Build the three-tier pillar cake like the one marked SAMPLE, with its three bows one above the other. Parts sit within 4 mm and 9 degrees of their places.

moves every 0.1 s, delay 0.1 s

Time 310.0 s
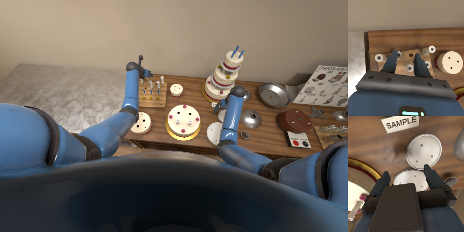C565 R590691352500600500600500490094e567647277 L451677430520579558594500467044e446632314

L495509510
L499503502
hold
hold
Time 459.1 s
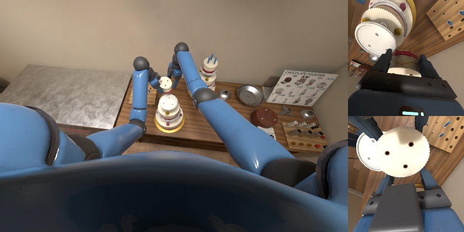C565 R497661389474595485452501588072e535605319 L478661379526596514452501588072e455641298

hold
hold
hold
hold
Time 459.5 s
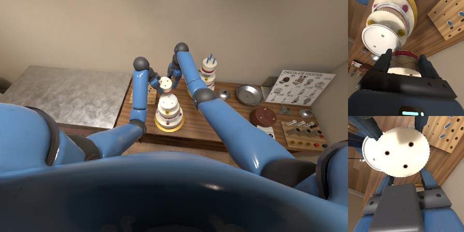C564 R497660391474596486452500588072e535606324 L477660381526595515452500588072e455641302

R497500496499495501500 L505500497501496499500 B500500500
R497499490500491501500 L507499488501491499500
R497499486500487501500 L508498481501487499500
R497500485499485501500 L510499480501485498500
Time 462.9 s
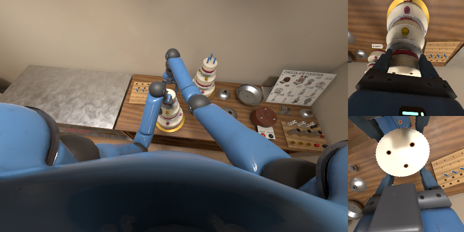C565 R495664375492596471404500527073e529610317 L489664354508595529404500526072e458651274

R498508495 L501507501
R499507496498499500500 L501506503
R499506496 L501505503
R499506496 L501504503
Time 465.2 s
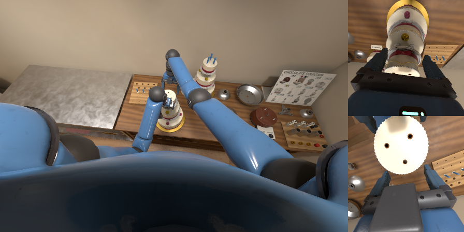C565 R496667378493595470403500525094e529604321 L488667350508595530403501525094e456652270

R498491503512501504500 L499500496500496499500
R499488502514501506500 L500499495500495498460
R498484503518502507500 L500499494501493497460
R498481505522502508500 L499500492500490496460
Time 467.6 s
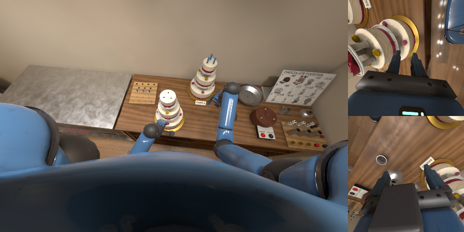C565 R578686356495600505427493568094e565647278 L485691323517589543460546421030e434647229

R525510492497504497500 L499506495499494497500
R512505497499502498500
R503501499
hold
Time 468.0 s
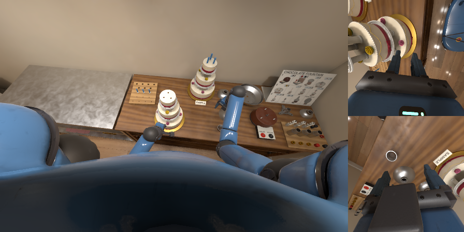C565 R590691352500600500431499573094e567647277 L485694321518588544470547417030e432646227

L500500500
hold
hold
hold
L500500500
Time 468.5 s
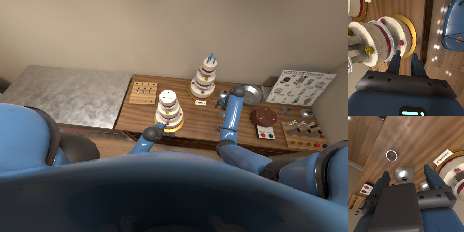C565 R589691352500600500431500573094e567647277 L485694321518588544469547417030e432646227

hold
L500500500
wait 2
B502504500
B507513500
B513524500
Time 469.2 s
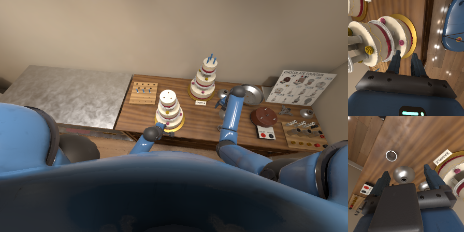C564 R589691353499600501431499573094e565647278 L484693321517588544469547417030e431646228

L497501502500500499500 B520535499
R495500504499500499500 B525544499
B528550499
B529553500
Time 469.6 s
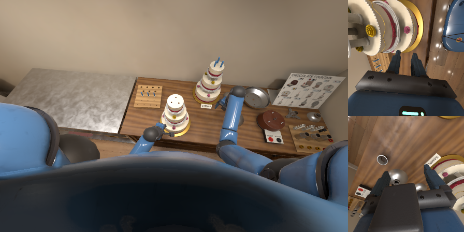C565 R589691353500600500431500573094e569647276 L485694321518588544470548418030e434646226

B530554499
R501499498 B529552499
B527548499
B523541500
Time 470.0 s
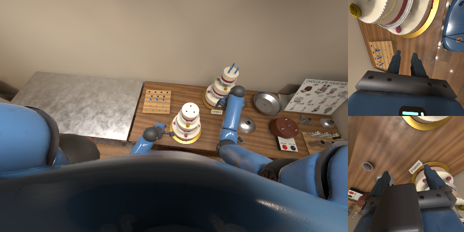C565 R590690352500600500431500573094e570647275 L485694321518588544470548417030e435646225

B519533500
B513523500
B507512500
hold
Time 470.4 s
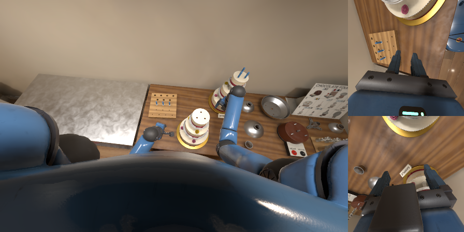C565 R590690352501600500431501573094e570647275 L486694320519588544470547417030e435646225

hold
hold
hold
hold
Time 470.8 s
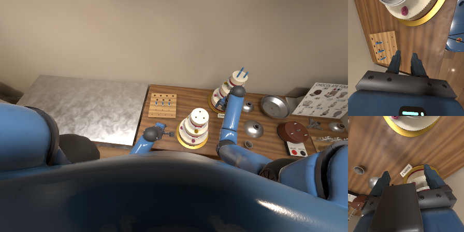C565 R589691353500600500431500573094e566647278 L484693321518588544469548418030e431646228

hold
L500505513499494496500 B500500500
L503509525499487493500
L505512537498482490500
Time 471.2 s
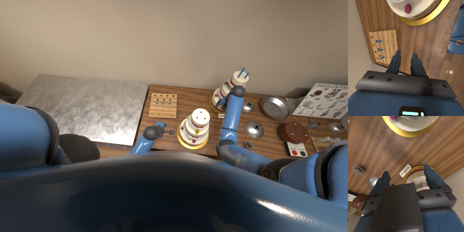C565 R590690352500600500431500573094e568647277 L486696326519587545480548415030e437647230

L506514544498479487500
L505516549498477485500
L503517549497477485500
L503517549497477484500
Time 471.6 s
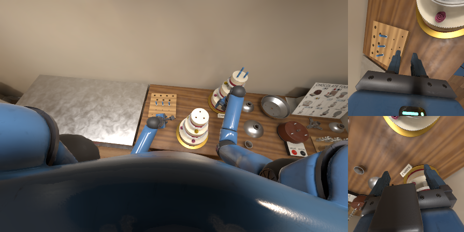C565 R589691352500600500431500573094e567647277 L487702344521585548515546412030e443651240

L504517548497477484500
L505516547497477485500
L505516548496478485500
L505516548496478484500
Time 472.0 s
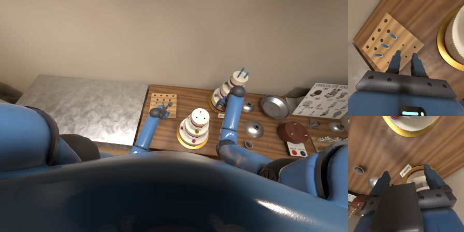C565 R589690352500600500431500573094e567647277 L489711368524582552557531424030e452653262

L504516548496478483500
L504517548496478483500
L504516546496479484500
L504512537497483487500
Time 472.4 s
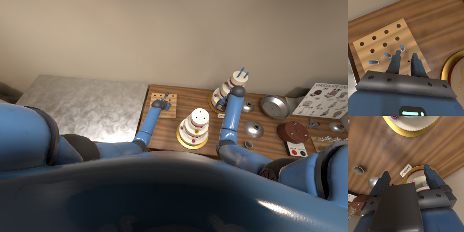C565 R589691352500600500431500573094e567647277 L490717387527579555582511444030e456650277

L503508526498488491500
L502505513499494495500
L501501503
hold
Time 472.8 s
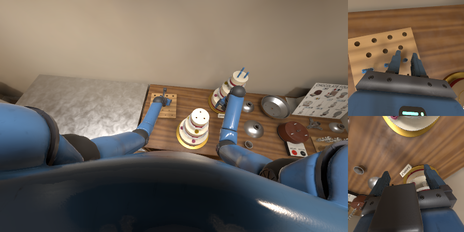C565 R589691352500600500431500573094e567647277 L491721397528578556590499456030e458646291

hold
L500500500
hold
hold
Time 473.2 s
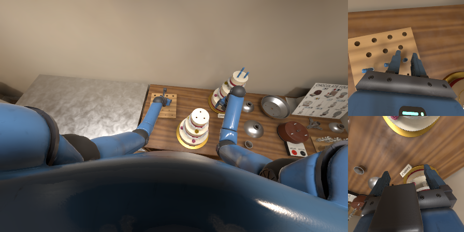C565 R590691352500600500431500573094e567647277 L491721397528578557590500456030e459646291

hold
hold
hold
hold
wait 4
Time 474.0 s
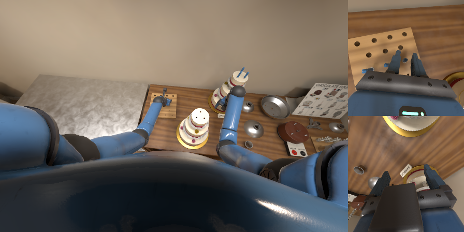C565 R589691352500600500431500573094e567647277 L491721397528578557590500456030e458646291

hold
L501511498
L502521497
L502522498
L500518500500500500477
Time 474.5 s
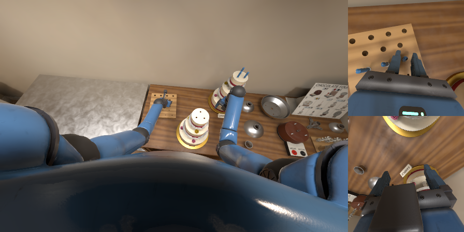C565 R589691352500600500431500573094e567647277 L492728396528578557590500456030e459644294

L500511500
L500504500
hold
hold
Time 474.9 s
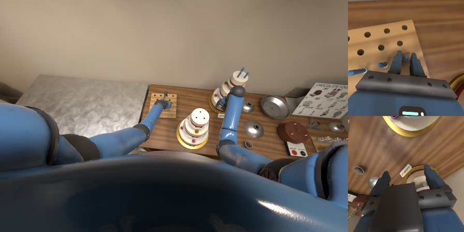C565 R589691352500600500431500573094e567647277 L492731396528578556590500456011e460643296

hold
hold
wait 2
L500487500
L501474498
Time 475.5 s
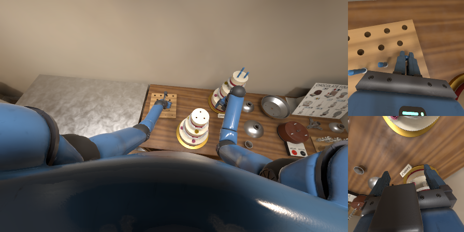C565 R589691352500600500431500573094e567647277 L492731396528578556590500456011e460643296

L506465490499503501500
L512460481499506501500
L517457476499507501500
L519458473499508501500
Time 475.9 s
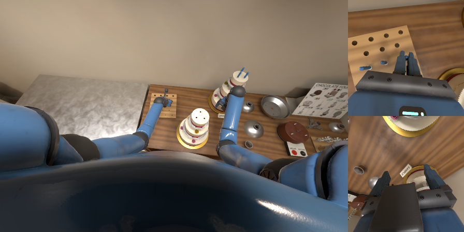C565 R589691352500600500431500573094e567647277 L496714391530579554587500451011e458649282

L519458473498509501500
L520459473498509501500
L520459473499509500500
L520459473499509500500
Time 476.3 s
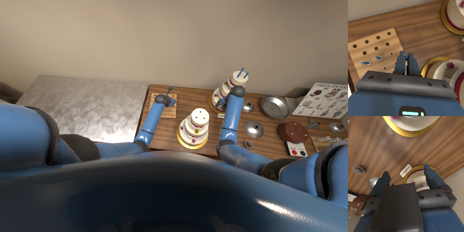C565 R589691352500600500431500573094e567647277 L503698380534580549582501442011e457651276

L520458473499509500500
L520458473499509500500
L520458473499510500500
L520458473499510500500
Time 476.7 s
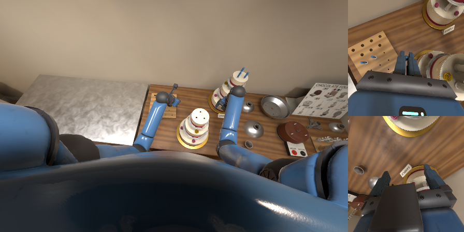C565 R589691352500600500431500573094e567647277 L512677367540581543572501431011e457651271

L520458473499509500500
L520458473499509500500
L520458473499509499500
L520458472499509499500
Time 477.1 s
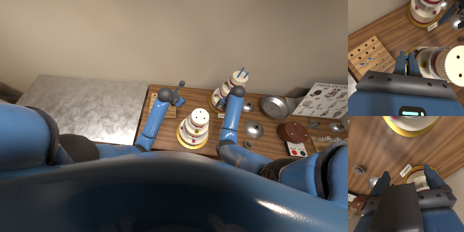C565 R589691352500600500431500573094e567647277 L520659355545581536563500422011e460651273

L522461470500510499500
L525465467500511499500
L527473463500513499500
L529481459501514498500
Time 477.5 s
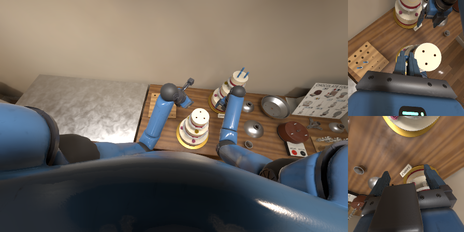C565 R589691352500600500431500573094e567647277 L530643341551581529550500414010e466649276

L531490456501514497500
L530498457501514497500
L523506467501511498500
L514512479500507498500
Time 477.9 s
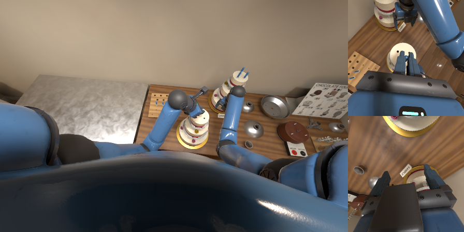C565 R589691352500600500431500573094e567647277 L543640323559578520532500405011e467650272

L507509490
hold
hold
hold
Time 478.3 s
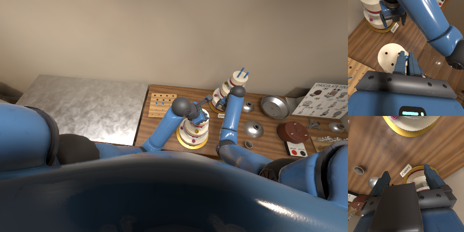C565 R590691352500600500431500573094e567647277 L545643319561578517528499404011e465651270

hold
hold
hold
L504500506
L508502513501501500500
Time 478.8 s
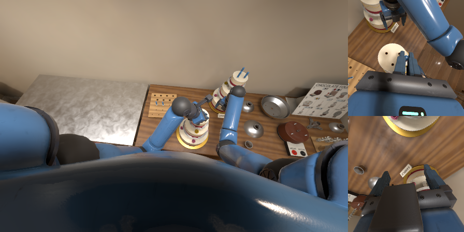C565 R589691352500600500431500573094e567647277 L545643320561578517528499404011e466650271

L509504515
L508505512
L505504507
L501504502
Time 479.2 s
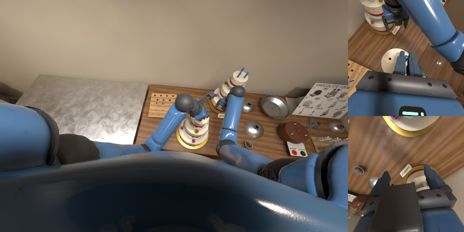C565 R589691352500600500431500573094e567647277 L549645325561578517527500404011e468650273

L499506499
L499508499
hold
L500503500
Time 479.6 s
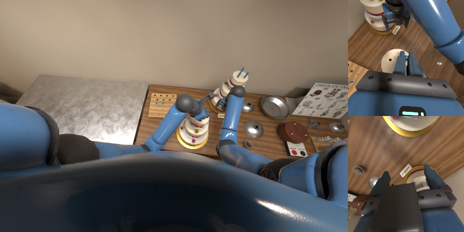C565 R589691352500600500431500573094e567647277 L549647326561577517527500404011e467650272

L500502500
hold
L500502500
L500506500
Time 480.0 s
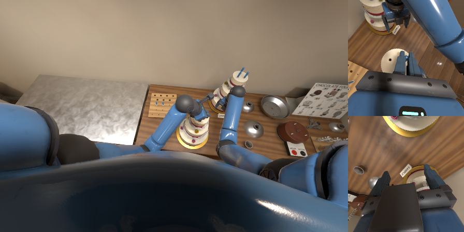C565 R589691352500600500431500573094e567647277 L549647325561577517527500404011e467650272

L500510500
L500511500
L500509500
L500506500
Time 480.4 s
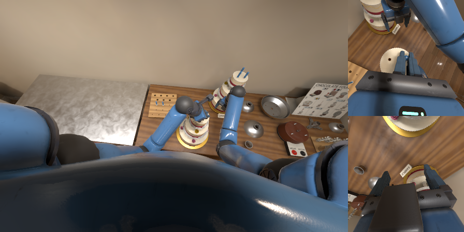C565 R590690352500600500431500573094e567647277 L549650326561577518527500404011e466651271

hold
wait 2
L500502500500500501519
hold
hold
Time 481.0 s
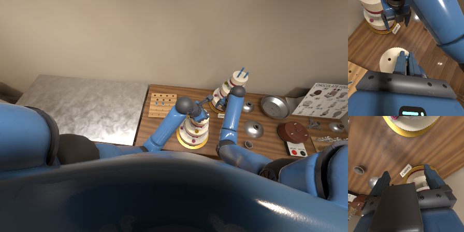C565 R589691352500600500431500573094e567647277 L549651326561577518527501404011e465651270

hold
hold
hold
L500491499
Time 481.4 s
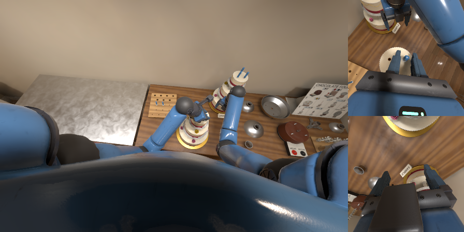C565 R589691352500600500431500573094e567647277 L549651325560578517527501404030e465651270

L500477499
L495470504500498500500
L487472513500496500500
L478487523500494500500
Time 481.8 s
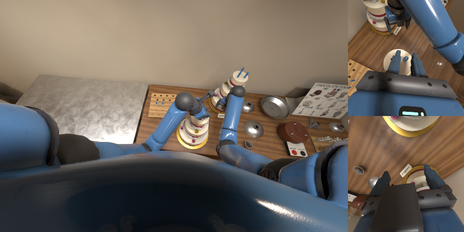C565 R589690352500600500431500573094e567647277 L547642327560578519529501404030e468649274

L470508531500492501500
L466524534500490501500
L465529535500490500500
L465529534501490500500
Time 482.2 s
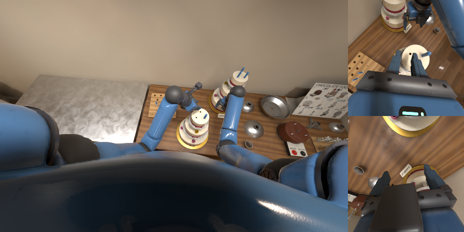C565 R590691352500600500431500573094e567647277 L533648342556578527542500409030e463650274

L466528534501490500500
L467529534501490500500
L467530534501490500500
L466529534502490500500
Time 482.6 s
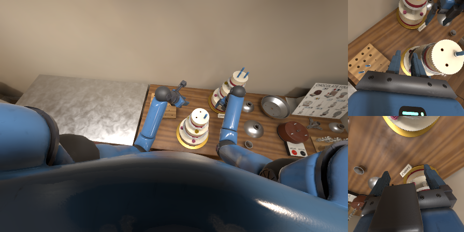C565 R589691352500600500431500573094e567647277 L517661357552578536555501417030e457651271

L466529534502490499500
L466529534502490499500
L466529534502490499500
L467529534502490498500
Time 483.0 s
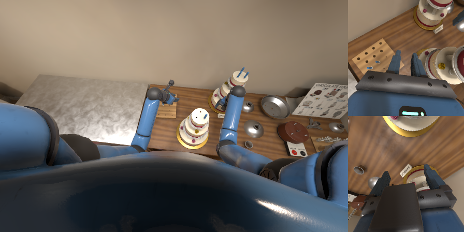C565 R590691352500600500431500573094e567647277 L503674372548576545567502426030e455651272

L467531533502490498500
L469533532502491498500
L471535530502492498500
L473538528502492499500
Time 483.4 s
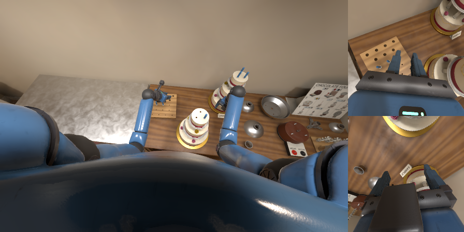C565 R589691352500600500431500573094e567647277 L489688386544573552576501435030e453651276

L475542525502493499500
L479545521501494498500
L484548517501495499500
L490546512501497500500
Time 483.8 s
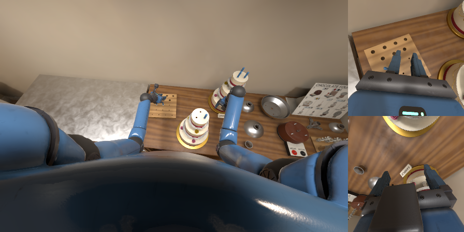C565 R589691352500600500431500573094e567647277 L479708395541571557582500442030e452649284

L495537506501498500500
L498523502
L500510500
hold
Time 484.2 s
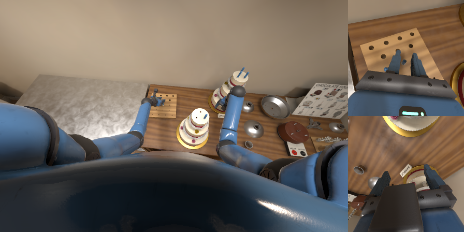C565 R589691352500600500431500573094e567647277 L477720397540571559583500444030e452647289

hold
hold
hold
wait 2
L500512499
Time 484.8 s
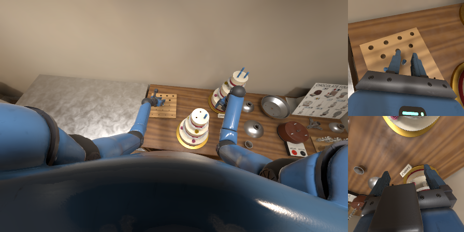C565 R589691352500600500431500573094e567647277 L478720397540571559583500444030e452647289

L499524498
L499525499
L500519500500500500478
L500511500
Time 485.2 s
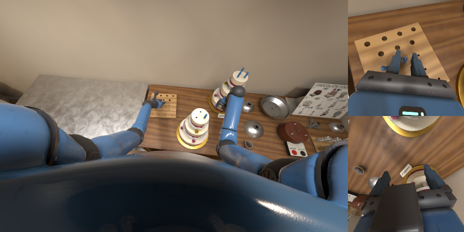C565 R589691352500600500431500573094e567647277 L477728397540571559583500444030e452644295

L500505499
hold
hold
hold
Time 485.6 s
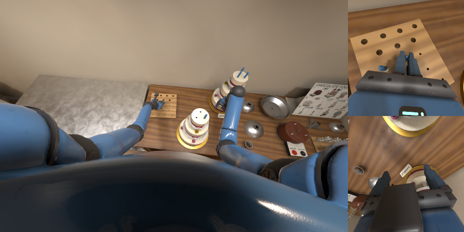C565 R589691352500600500431500573094e567647277 L477731396540571559583500444011e452644296

hold
L500500500499500500496
L500500500500500500504
hold
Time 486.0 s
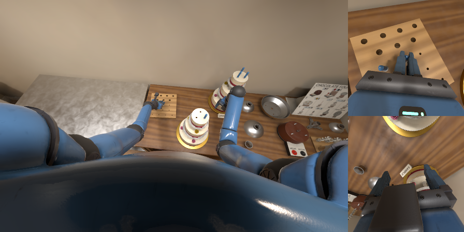C565 R589691352500600500431500573094e567647277 L477731396540571558583500444011e452644296

hold
L500487500
L501474499
L507465491499503500500
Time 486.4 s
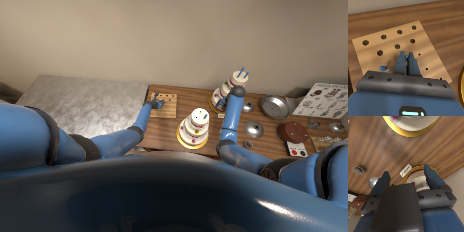C565 R589691352500600500431500573094e567647277 L477727396540571559583500444011e452645294

L514460483499506501500
L519457478499507501500
L521457476498508501500
L522458475498509501500
